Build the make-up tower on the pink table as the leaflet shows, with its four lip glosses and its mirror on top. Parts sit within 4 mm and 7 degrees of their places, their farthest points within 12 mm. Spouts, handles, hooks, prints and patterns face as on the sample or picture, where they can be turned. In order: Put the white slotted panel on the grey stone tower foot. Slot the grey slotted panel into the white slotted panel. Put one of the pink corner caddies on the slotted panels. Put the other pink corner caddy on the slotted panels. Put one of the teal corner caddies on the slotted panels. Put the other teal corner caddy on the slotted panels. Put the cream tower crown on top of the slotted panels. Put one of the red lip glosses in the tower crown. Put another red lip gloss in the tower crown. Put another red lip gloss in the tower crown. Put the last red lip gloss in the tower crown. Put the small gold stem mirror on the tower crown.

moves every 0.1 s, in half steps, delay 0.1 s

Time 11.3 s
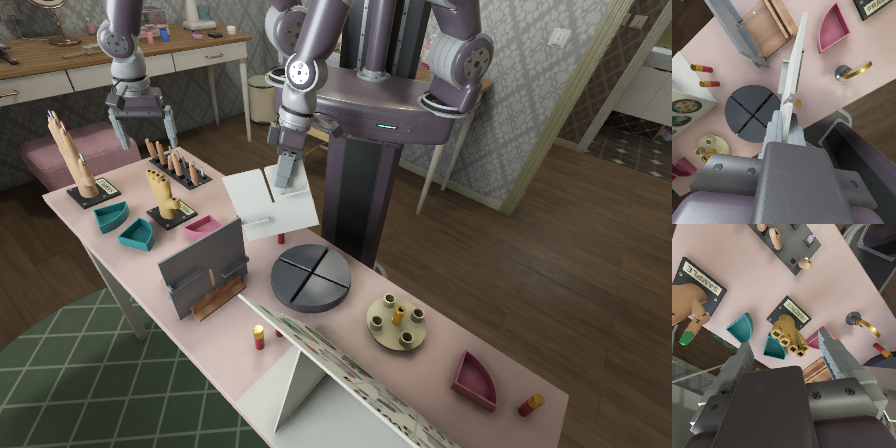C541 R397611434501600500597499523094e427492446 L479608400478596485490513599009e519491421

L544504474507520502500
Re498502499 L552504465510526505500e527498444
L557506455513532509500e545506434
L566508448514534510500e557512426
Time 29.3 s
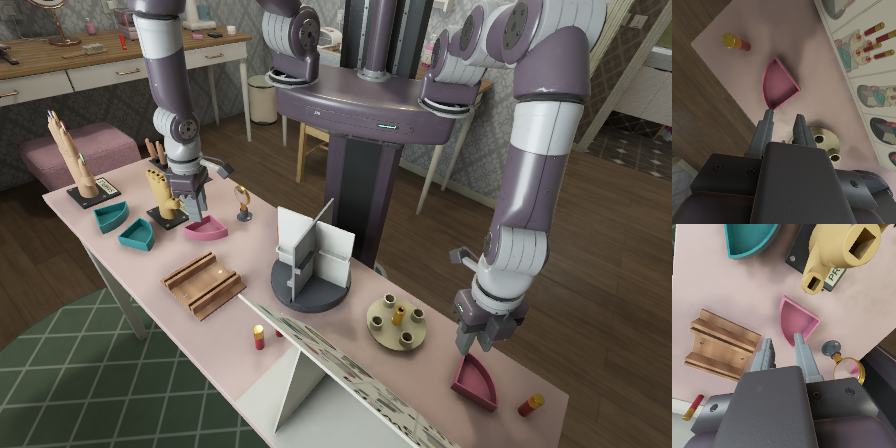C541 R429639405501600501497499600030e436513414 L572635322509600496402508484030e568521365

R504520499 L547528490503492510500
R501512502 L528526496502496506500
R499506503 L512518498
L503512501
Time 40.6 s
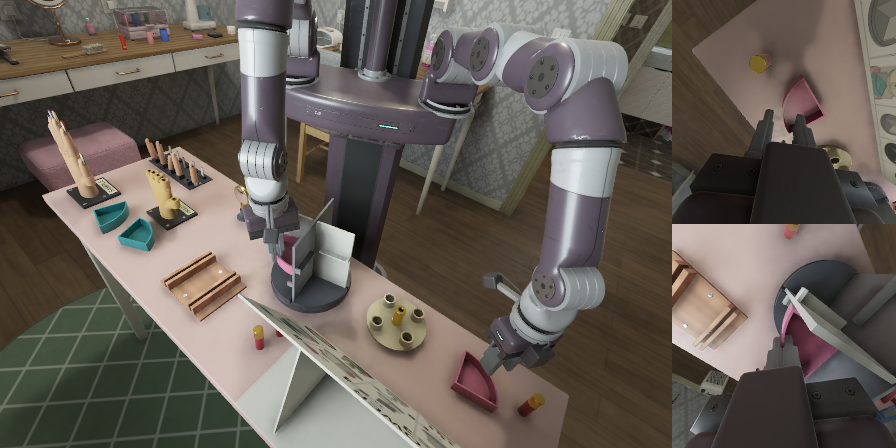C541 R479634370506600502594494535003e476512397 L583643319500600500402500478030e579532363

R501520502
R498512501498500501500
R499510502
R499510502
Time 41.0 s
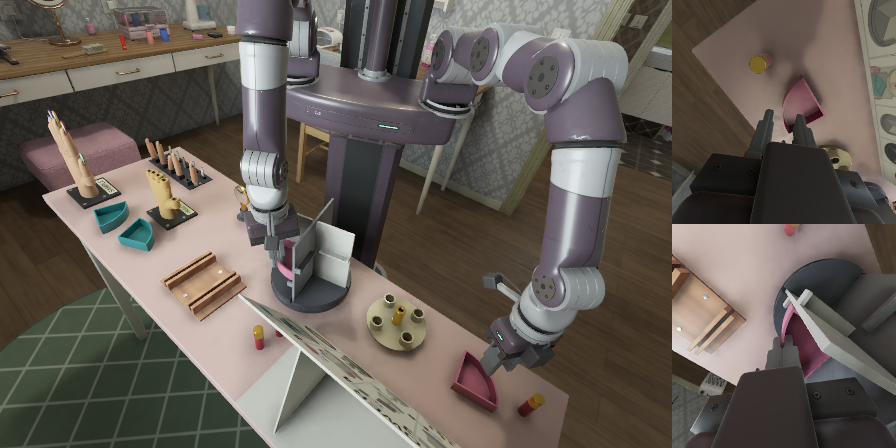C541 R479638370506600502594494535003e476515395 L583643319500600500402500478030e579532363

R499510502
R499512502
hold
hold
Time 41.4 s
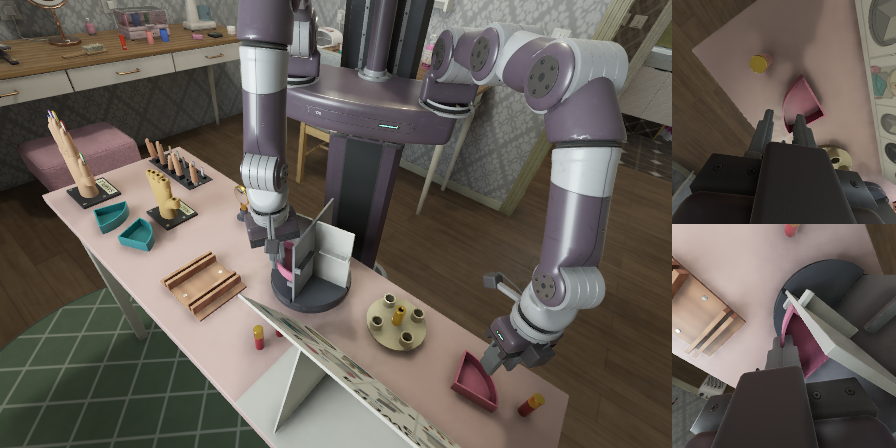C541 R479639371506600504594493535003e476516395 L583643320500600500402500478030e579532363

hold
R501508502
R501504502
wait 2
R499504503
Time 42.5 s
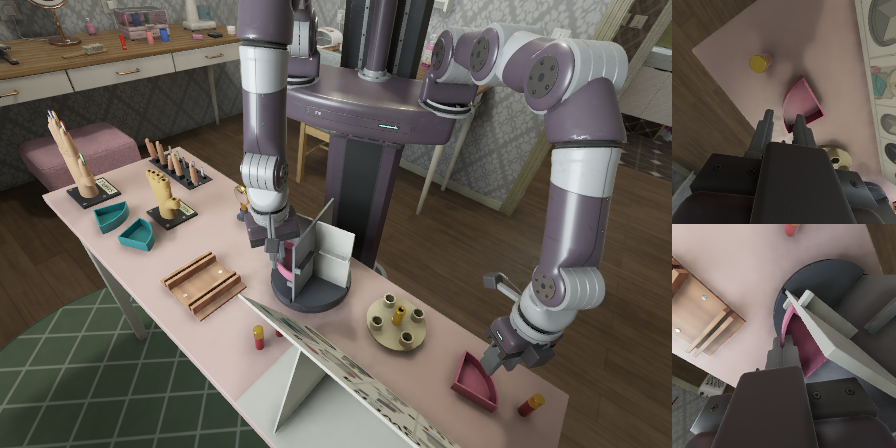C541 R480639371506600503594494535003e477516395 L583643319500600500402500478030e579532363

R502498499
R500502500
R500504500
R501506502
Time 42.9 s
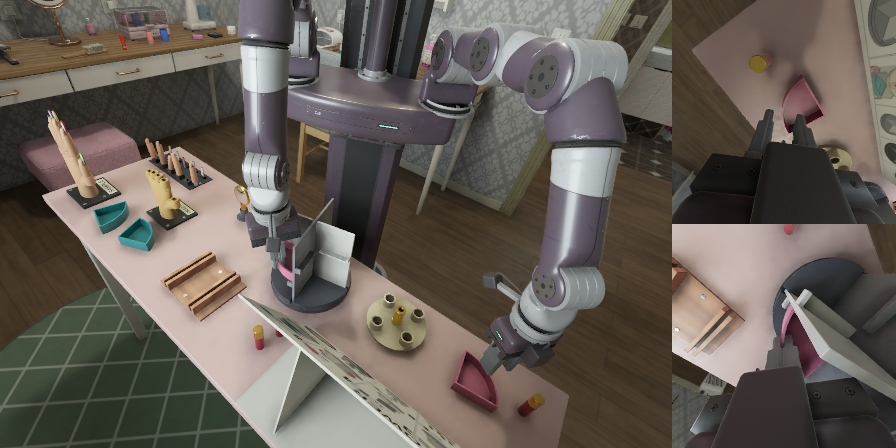C541 R480639370506600502594494535003e477516395 L583643319500600500402500478030e579532363

R501506502
hold
hold
hold
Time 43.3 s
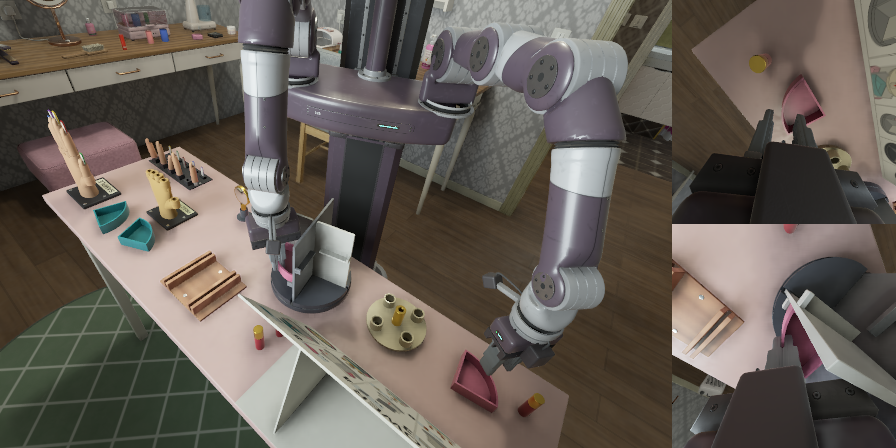C541 R480640370506600502594494535003e477517395 L583643319500600500402500478030e579532363

R501500502500498500517
hold
R499498503500500500500
R499498502
hold
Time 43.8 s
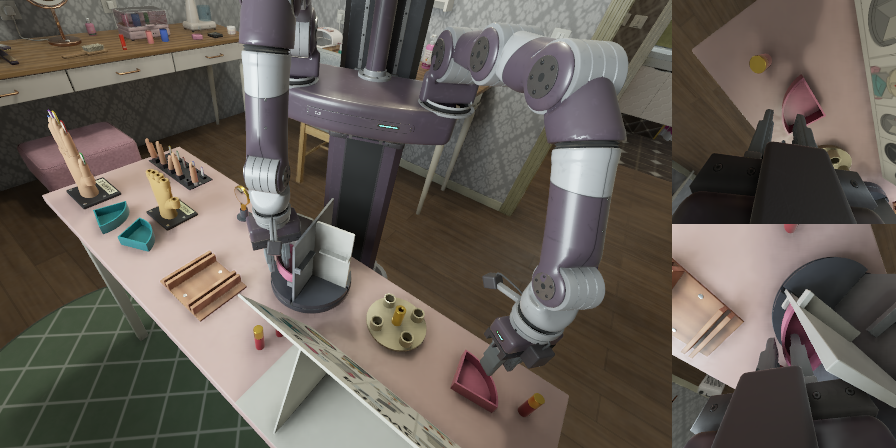C541 R480640370505600502593494535020e477517395 L583643319500600500402500478030e579532363

hold
R499476502 L501512502
R493456504 L501528502
R470446511498498501500 L501538502
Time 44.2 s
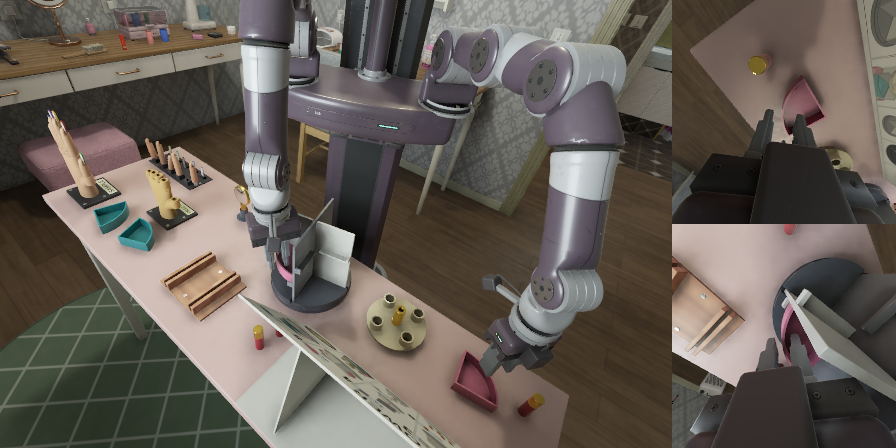C541 R480637370505600502594494535020e477516395 L583645319500600500402500478030e579533363

R441452520498494501500 L501540502
R419474529499494503500 L498534501
R406496533499494503486 L498526501
R400506537 L499516502
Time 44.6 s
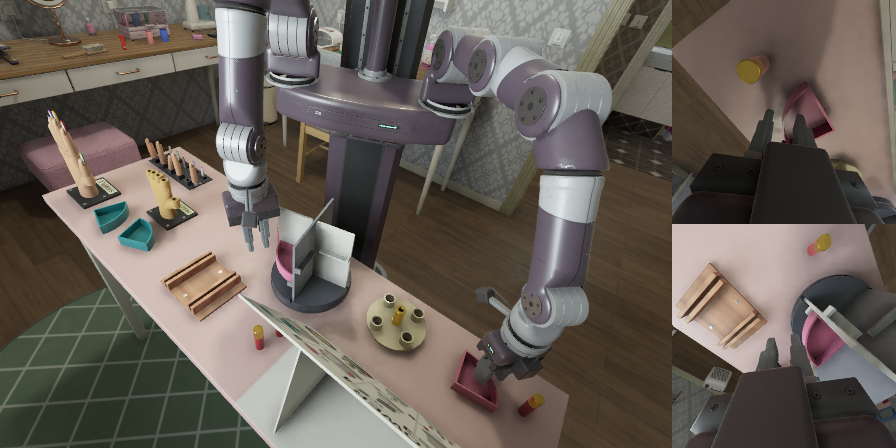C541 R467629375505600500592496538020e470507400 L583654319500600500402500478030e579541362

R402508536501496502500 L499510502498500499470
R414508533499494502500
R425508529 L501500502500500500500
R444506521501498504500 L501498502
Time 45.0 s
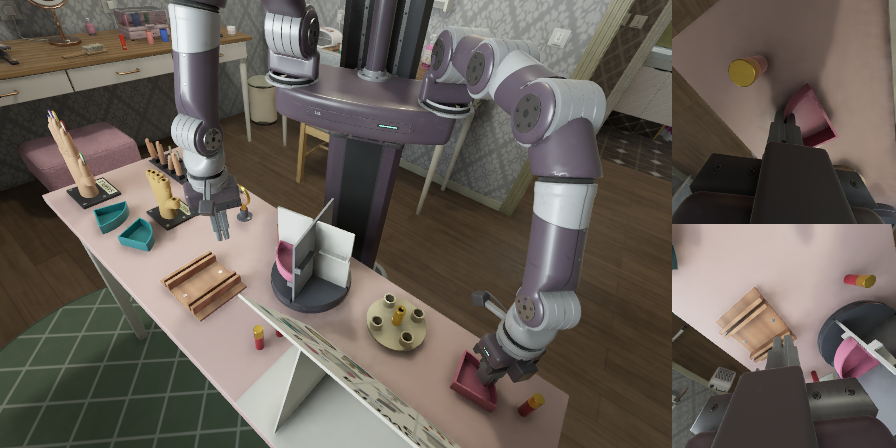C541 R448631381505600500591496542003e456508404 L583656319500600499402500478003e579543362

R463504516501498504500
R481502508
hold
hold
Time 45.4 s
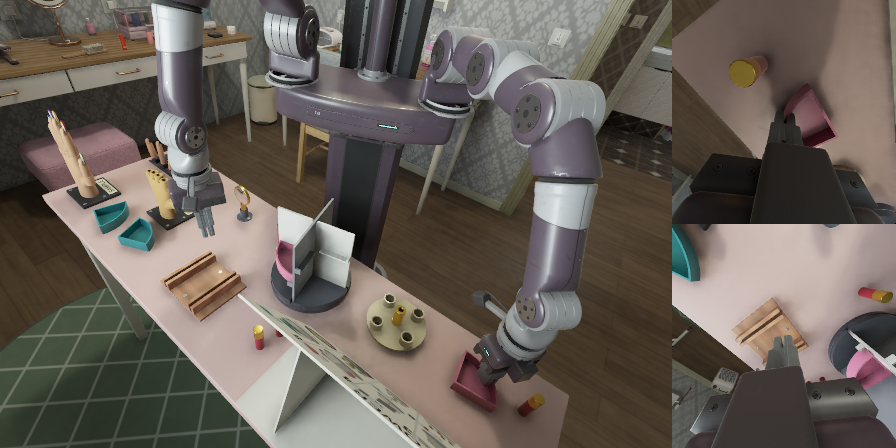C541 R441632383503600500591497542003e450509406 L583656319500600499402500478003e579544362

hold
hold
R482500510500498500500 L501476502500496500500
R459502517 L498454507500492500500
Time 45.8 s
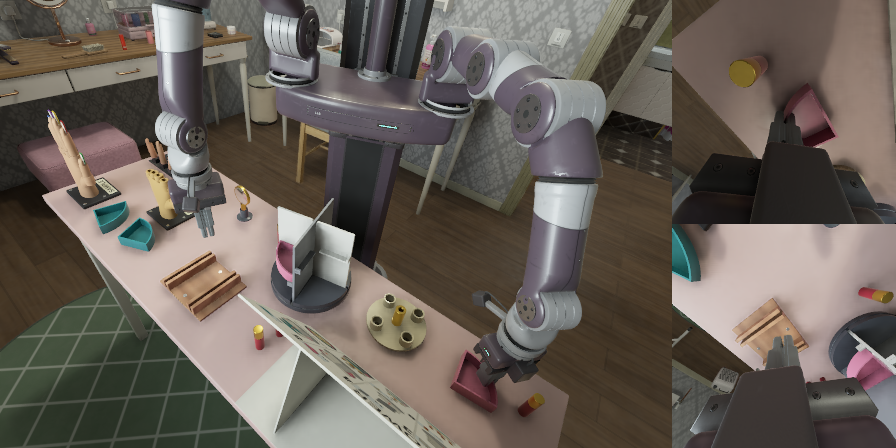C541 R441632383503600500590497543003e450509406 L583656319500600500402500478003e579544362

R434504524500496500500 L491446532498484501500
R419506529 L482452564498478501500
R410508534499496503500 L474460585500476500500
R406508535499494504500 L466468594500476500500
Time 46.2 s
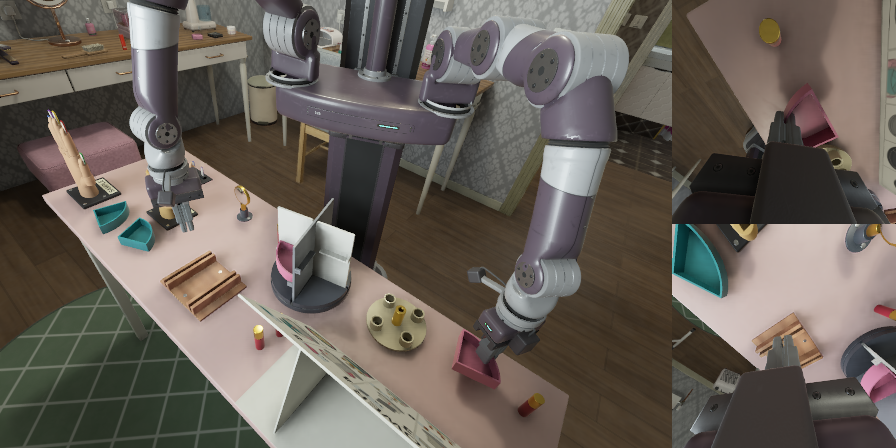C541 R427633388504600500589497545003e441510410 L581645328500600498406499466003e578530364

R406508535 L460474596500478500500
R406508535501496504500 L456476595501482502500
R406510535501494504500 L449476593501484502500
R406512533 L444476590501488502500
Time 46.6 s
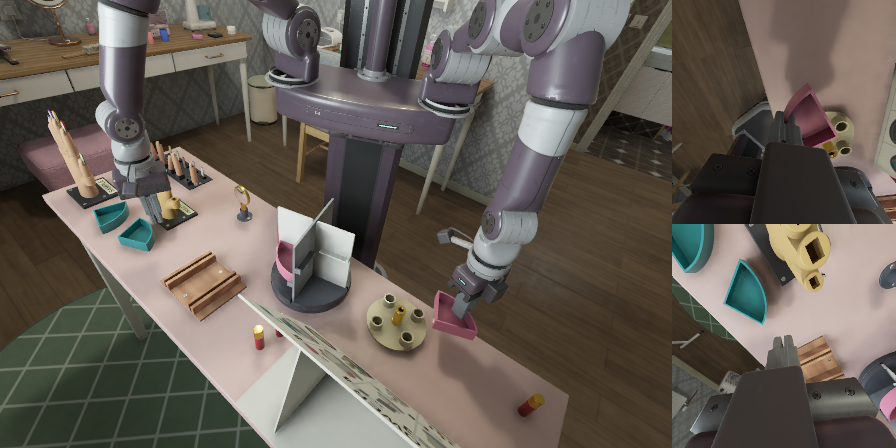C541 R407635395502600500588498548003e429515416 L572640348500600497412499452003e573517368

R419516529501496502500 L438476584501492502500
R434520524501496502500 L432478579
R459526517 L427480575501500502500
R481528508 L423480570499504502500
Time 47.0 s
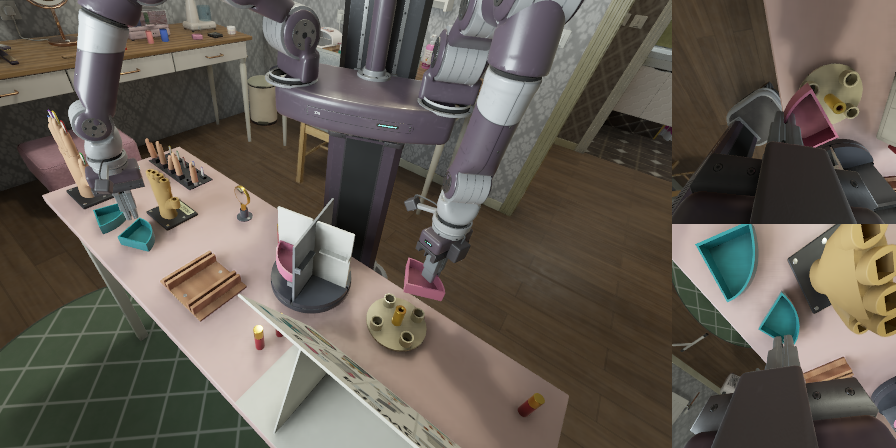C541 R391640401502600500586498551003e420521422 L558635365500600496415498447003e562509373

R494522502 L418482565499510504500
R500512500 L414482560501512504500
R502504501501500502500 L408484554502514506500
L406486548502514508500
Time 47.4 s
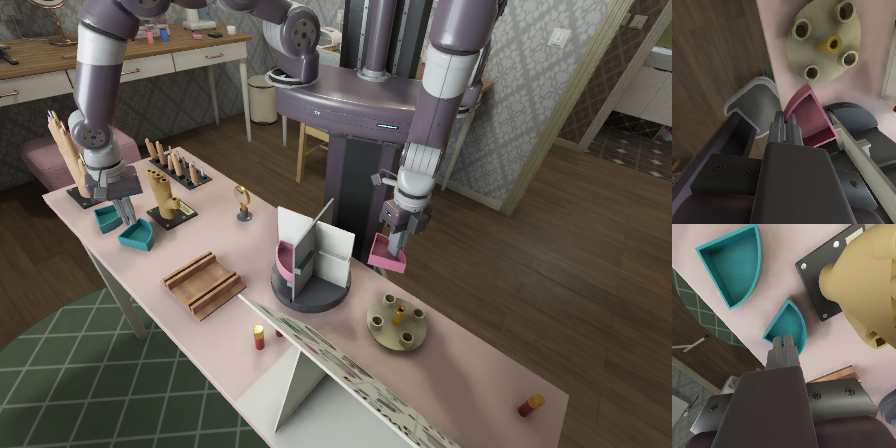C541 R389644401501600500586499551003e418527422 L540631379498600496412497453003e545505381

L415492537502514508500
L427498522502512506500
L444508509501510504500
L464514499501508502500
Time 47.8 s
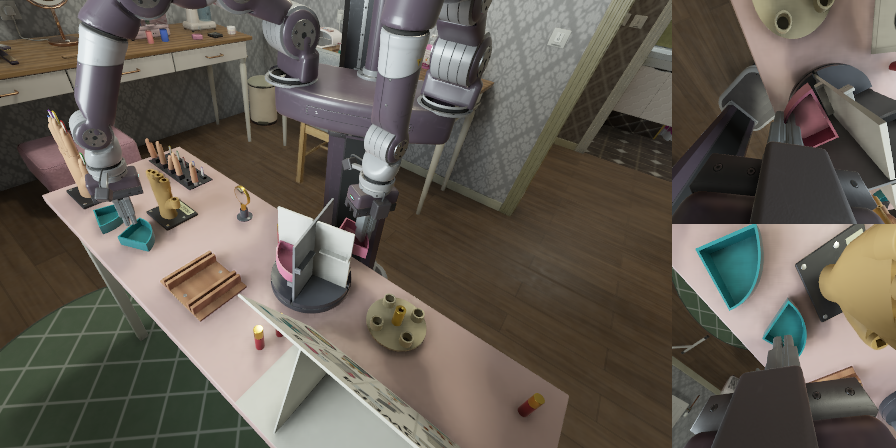C541 R389644401501600501586499551003e418527422 L523630385495600497408494461003e531503390

L479512494
L488506495501502502500
L496502499
hold
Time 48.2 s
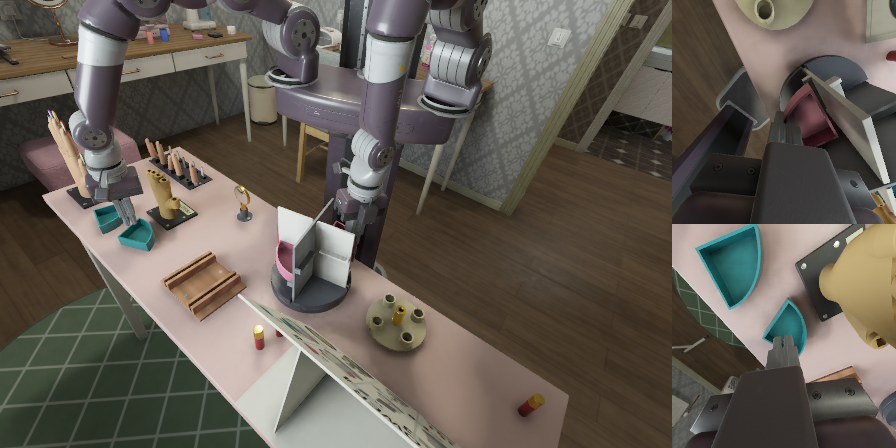C541 R389644401501600501586499551003e418527422 L518632384494600498407494464003e527506390

hold
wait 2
R504496501
L504500501
hold
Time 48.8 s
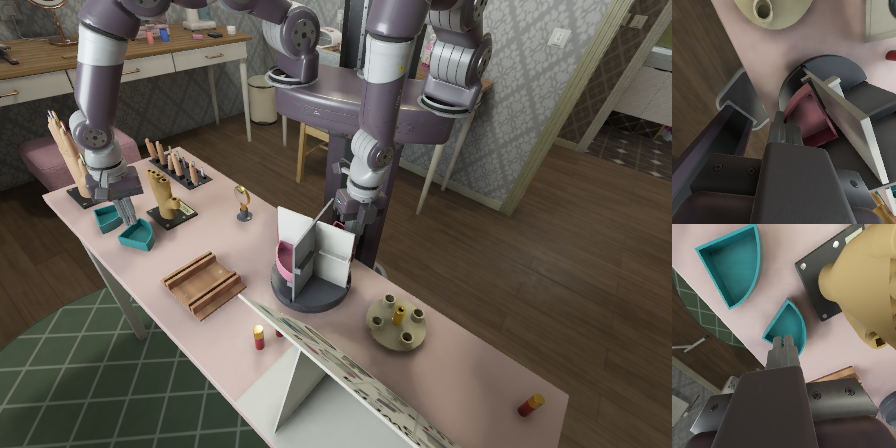C541 R389644401501600501586499551003e418526422 L518632384494600498407494464003e526506390

hold
R503498501
hold
L498500501
L493506498
L491512497
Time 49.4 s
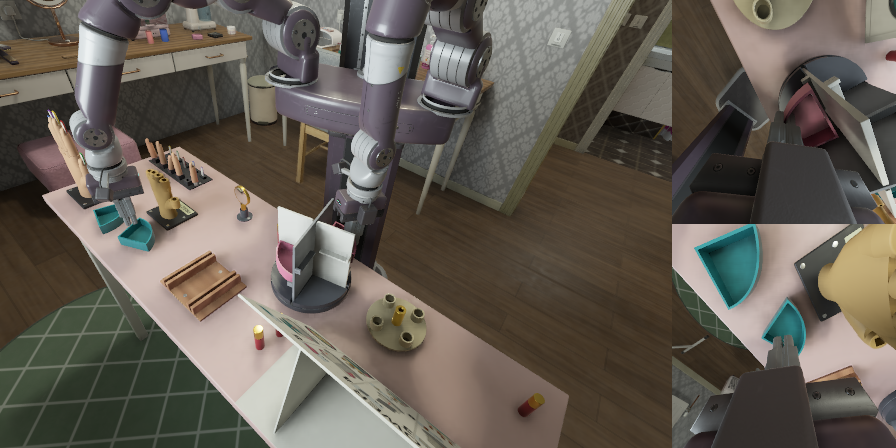C541 R389644401501600501586499551003e418526422 L518633384494600498407494464003e526506390

L491514497
L494514500
L499512502
L502510501
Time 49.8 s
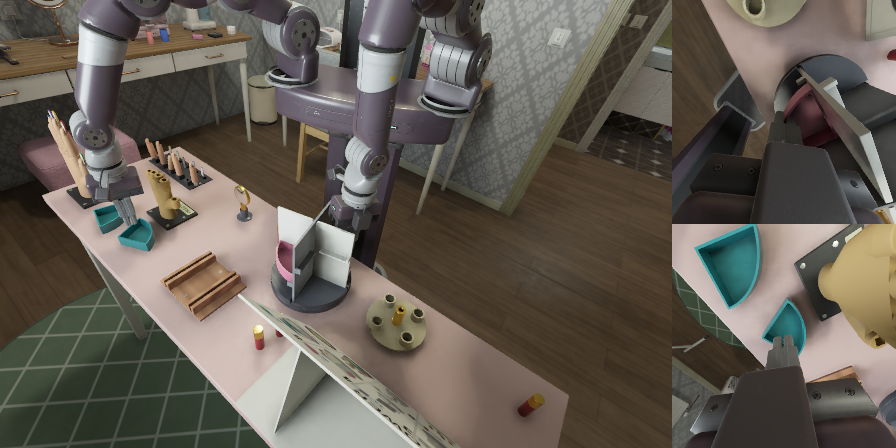C541 R389644401501600501586499551003e418526422 L516636383494600498407494464003e524509389

L504510501
L503510503
L501508502
L500506500
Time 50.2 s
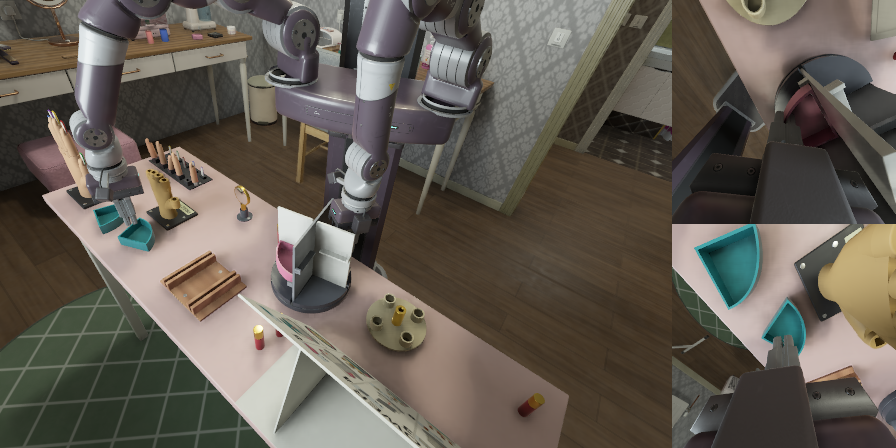C541 R389644401501600501586499551003e418526422 L516638383494600498407494464003e524512388

hold
hold
hold
L503502503500502500517
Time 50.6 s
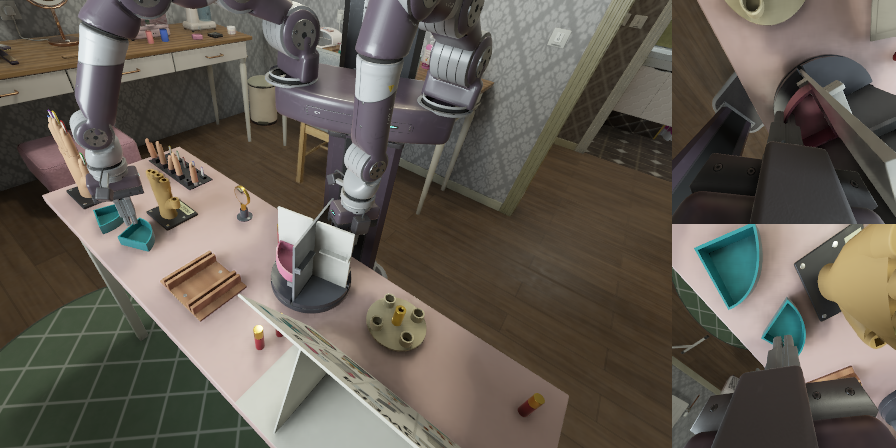C541 R389644401501600501586499551003e418526422 L516639383494600498407493464003e524513388

hold
L502500501
hold
hold
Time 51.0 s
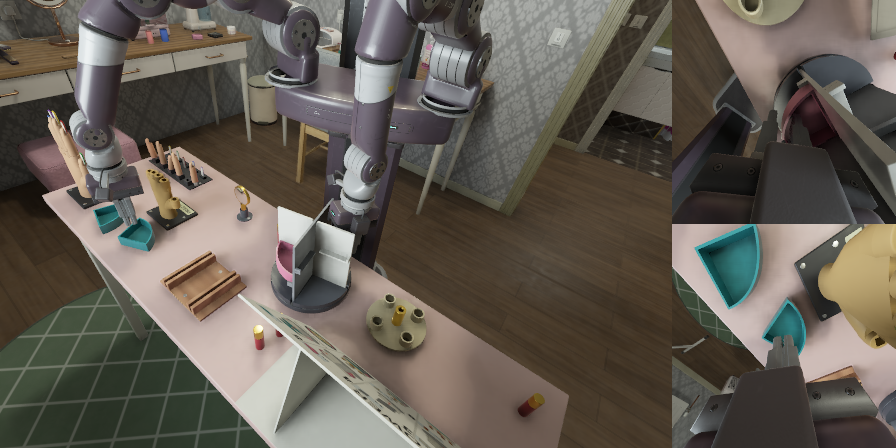C541 R389644401501600501586499551003e418526422 L516639383494600498407494465020e523513388

hold
R502512499 L503476503
R502528499 L503452503498502501500
R502538499 L500426500495510504500
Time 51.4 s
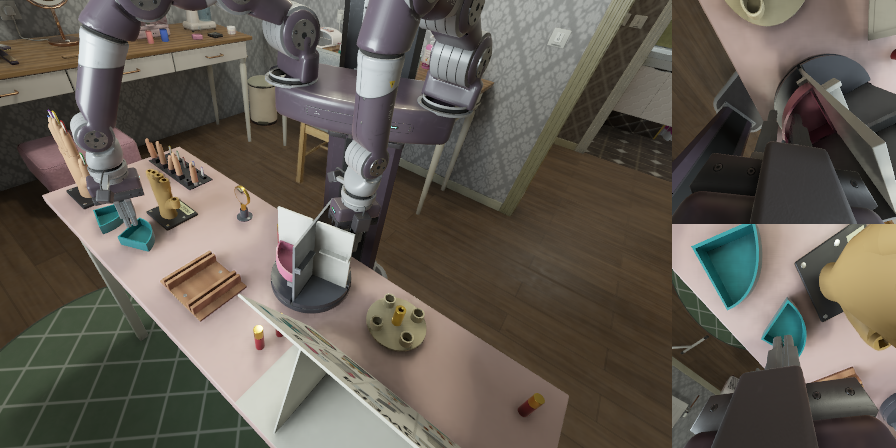C541 R389646401501600501586499551003e418527421 L516636383494600497407493465020e524511389

R502538499 L501412498489518505500
R502534501 L506402494483524507500
R504526501 L512404486480528508526
R504518501 L525422467476528505500
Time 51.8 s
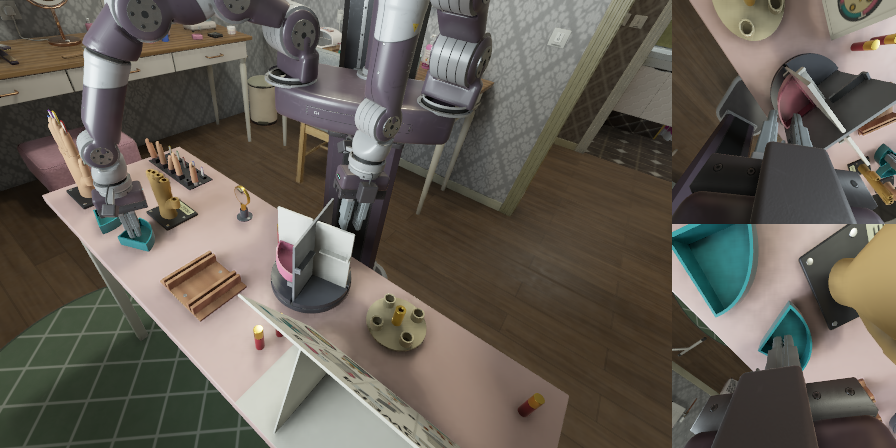C541 R389655401501600501586499551003e417535420 L516617382488599489403486480020e532495397

R500508500 L539448448478528503500
R498504499 L546474440479524500500
R492500494 L546496440481520500500
R484498490 L538502453485514498500
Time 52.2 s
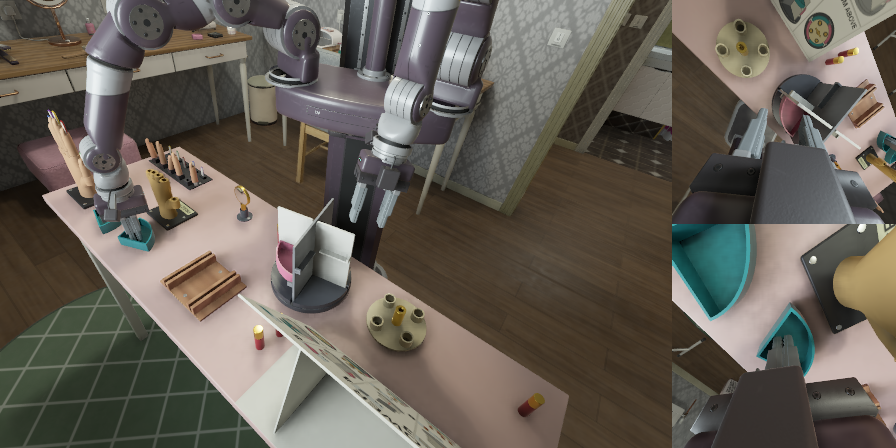C541 R389657400501600501586499551003e416538420 L524608371482596476402482501046e544486402

R477496488 L528502468489510497500
R476496489 L516500483
R476498489
R482498489
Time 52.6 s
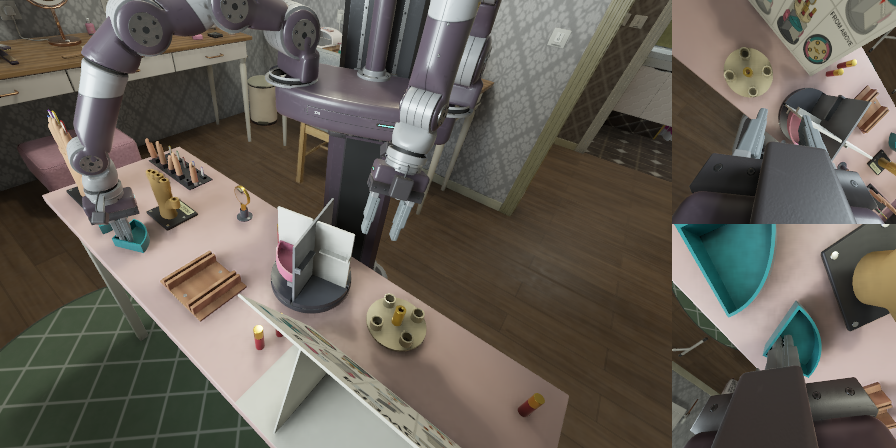C541 R384657398501600501586499551003e415541420 L528608365482594472402483508046e548488399

R489496493
R494484495
R502474501
R510464505
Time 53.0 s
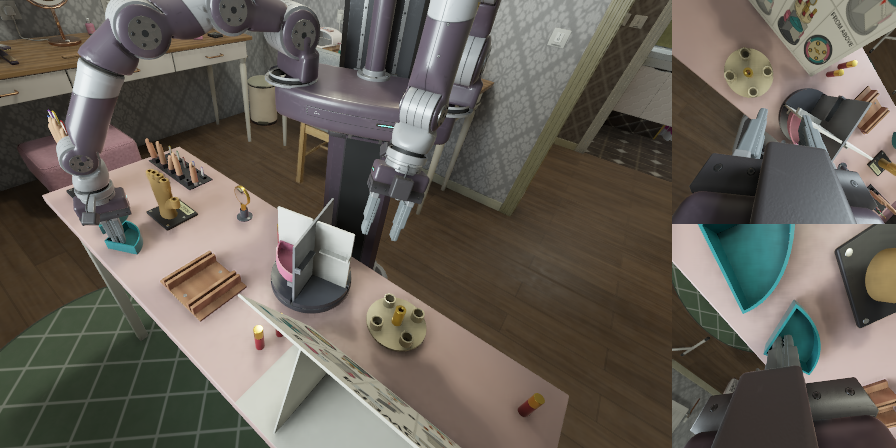C541 R382655396501600501586499551003e415542420 L528608365482594471402484508046e548488399

R515456508500500500527
R523456514
R533464519
R534476521
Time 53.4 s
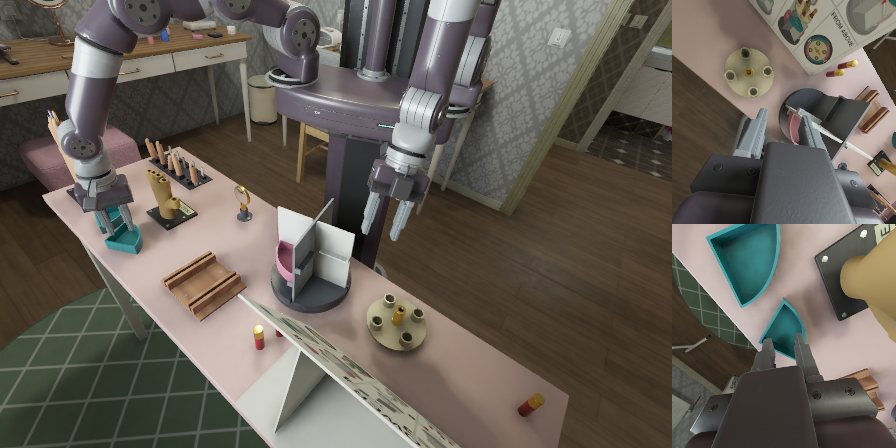C541 R386646399501600500586499551030e417530421 L528608365482594471402484508046e548488399

R531488518
R521494512
R513498509
hold
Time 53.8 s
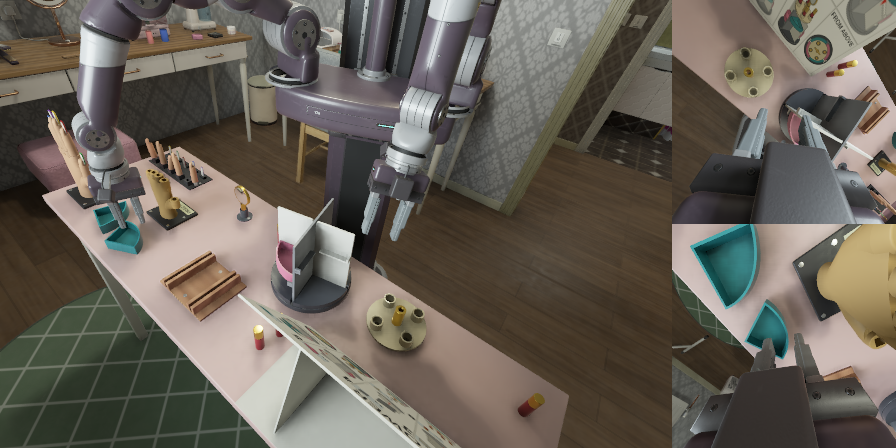C541 R390645401501600501586499551030e418527421 L528608365482594471402484508046e548488399

hold
hold
R504512501
R506526500
R506536500
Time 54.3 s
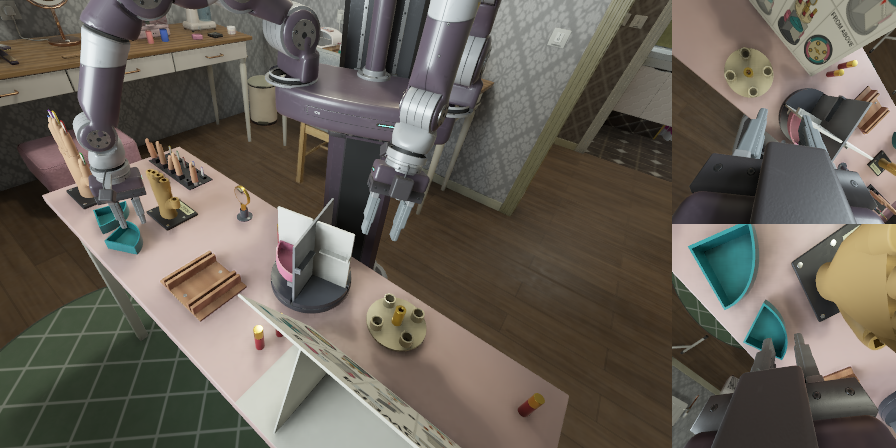C541 R391646401501600501586499551030e418528421 L528608365482594471402484508046e548488399

R504538501
R502536501
R502526501
R503516501
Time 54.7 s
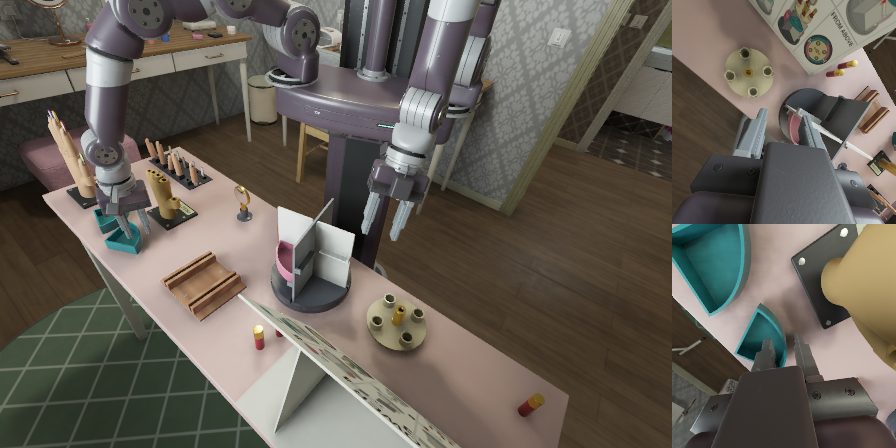C541 R391654401501600501586498551030e417535420 L528608365482594471402484508046e548488399

R503510501
hold
hold
R501498502498500501470
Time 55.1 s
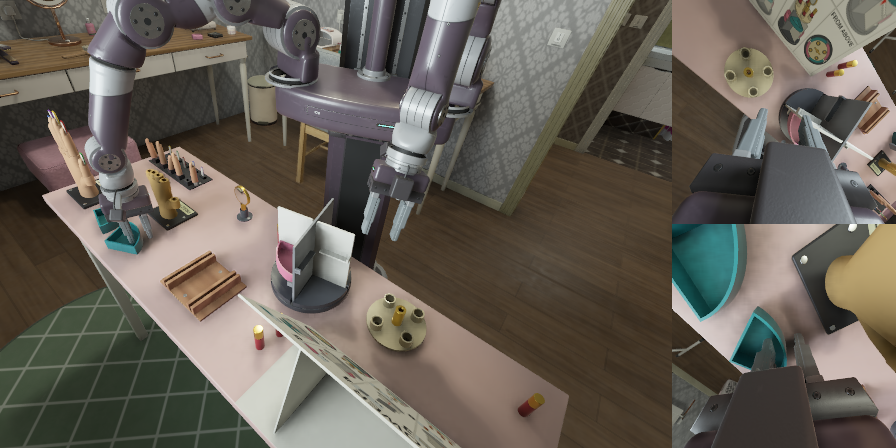C541 R391657401501600501586499551030e417538420 L528608365482594471402484508046e548488399

hold
hold
hold
hold
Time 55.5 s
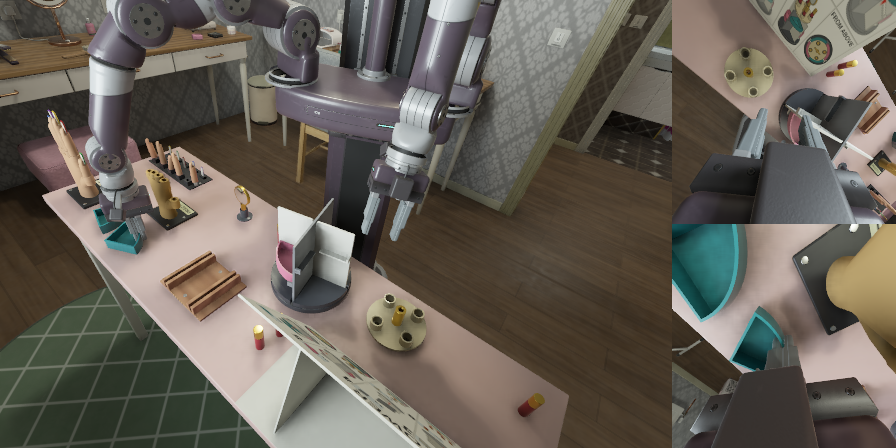C541 R391657401501600500586499551003e417538420 L528608365482594471402484508046e548488399

hold
R502474501500496500500 L514510490496504499500
R502446501500490500500 L525522473489510499500
R504420501500482500500 L534536460484516496500
R511406501502474499500 L540548452481518493500
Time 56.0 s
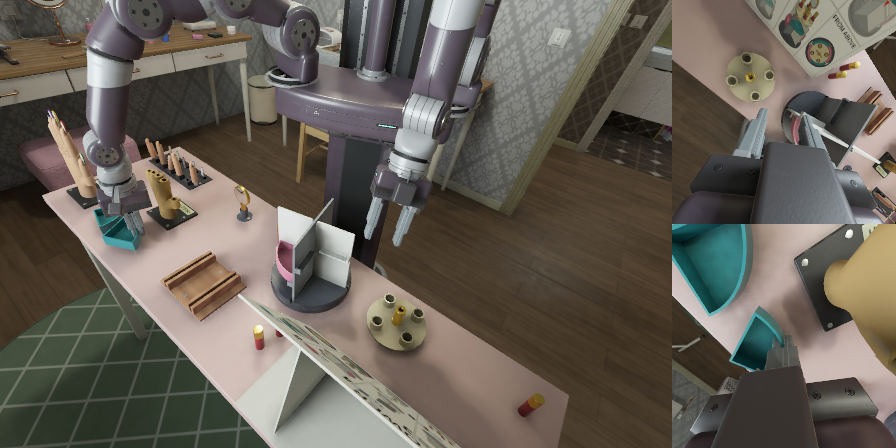C541 R391652401501600500584500554003e417533421 L530611363481593469402484512046e549490396

R525398501502468499500 L542558447477518493500
R544398501500466500500 L541564450476518491500
R568408502499466498500 L538562459478516490500
R585422505501466498500 L530554468483514491500
